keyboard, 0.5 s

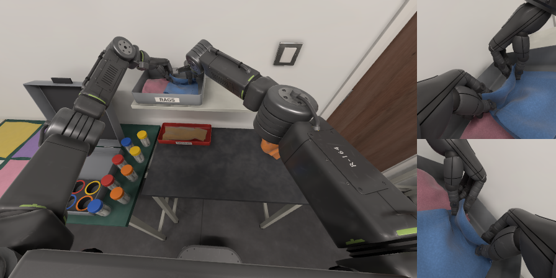R -79 349 596, -11 97 22, -28 -24 93, 2, tips 13 29 106, 17 43 106, 4 43 107, -11 38 102, -24 50 91. L -157 348 600, 34 94 6, -56 25 -79, 0, tips 16 -38 105, 24 -48 107, 3 -41 105, -11 -38 102, -23 -40 92. Base. Camera 709, 0 78 63, 100 0 0

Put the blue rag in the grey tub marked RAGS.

R> r3 w1 z8 thumb -3 -27 10 index 2 21 5 middle -1 16 3 ring 1 11 0 little 0 1 0 L> d1 r4 w2 z4 thumb -3 28 10 index 0 -15 5 middle -1 -11 3 ring 0 -8 0 little -1 -7 0
